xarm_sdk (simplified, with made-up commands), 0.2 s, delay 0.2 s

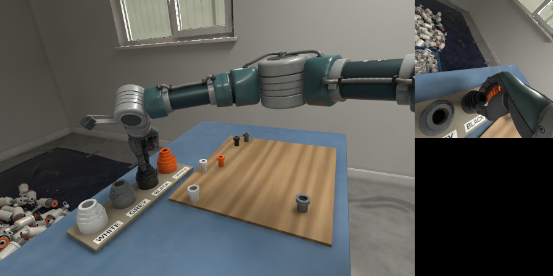R 712 -408 87, 0 -1 -100, 43 -90 1, 27, tips 15 26 124, 24 68 125, 7 68 125, -10 42 56, -22 42 51. Base. Camera 376 124 406, 23 -89 -40, -97 -22 -9
arm.set_servo_cartesian([711.6, -407.8, 87.1, 179.3, 0.1, 25.5])
arm.set_gripper_position(239)
arm.move_thumb(15.3, 25.9, 124.5)
arm.move_index(24.3, 67.6, 125.3)
arm.move_middle(6.7, 68.0, 125.0)
arm.move_ring(-10.4, 42.4, 56.1)
arm.move_little(-21.9, 41.9, 51.2)
base.move(0.0, 0.0, 0.0)

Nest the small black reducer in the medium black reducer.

arm.set_servo_cartesian([711.2, -408.0, 85.4, 179.3, 0.1, 25.5])
arm.set_gripper_position(344)
arm.move_thumb(15.3, 19.4, 124.4)
arm.move_index(24.2, 73.3, 125.3)
arm.move_middle(6.7, 75.0, 125.2)
arm.move_ring(-9.9, 40.4, 58.1)
arm.move_little(-21.9, 41.3, 53.2)
base.move(-0.1, 0.0, 0.0)
